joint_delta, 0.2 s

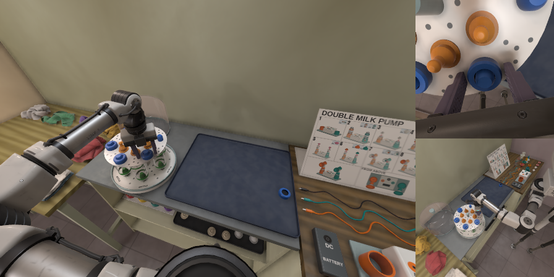R joints -80 99 84 103 -100 -94 -45, 680 230 178, 0 0 -100, 36 -93 0, 54. Torso joints 688. Base. Camera 254 -2 627, 75 -2 -66, -3 -100 0

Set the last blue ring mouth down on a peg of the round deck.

R502510483495487486499500 B500500500
